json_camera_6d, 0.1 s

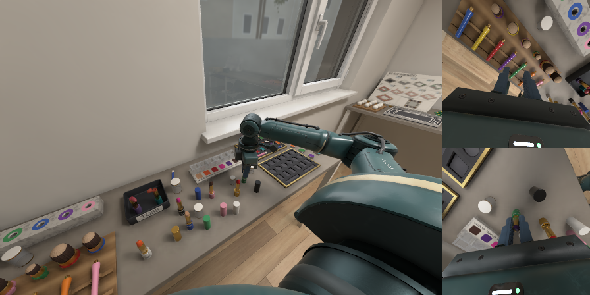R 95 99 586, 0 81 58, 6 58 -81, 14. L -447 226 215, 0 81 58, 44 -52 73, 30. Base. Camera 470, 0 -82 -57
{"right": {"position": [0.095, 0.099, 0.586], "rotation": [0.998, -0.036, 0.044, 0.057, 0.583, -0.810], "gripper": 0.014}, "left": {"position": [-0.447, 0.226, 0.215], "rotation": [-0.896, -0.263, 0.358, 0.444, -0.523, 0.728], "gripper": 0.030}, "base": [0.000, 0.000, 0.000]}

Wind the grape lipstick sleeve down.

{"right": {"position": [0.094, 0.102, 0.588], "rotation": [0.977, 0.125, -0.172, -0.212, 0.571, -0.793], "gripper": 0.000}, "left": {"position": [-0.447, 0.226, 0.216], "rotation": [-0.896, -0.262, 0.358, 0.444, -0.522, 0.729], "gripper": 0.030}, "base": [0.000, 0.000, 0.000]}
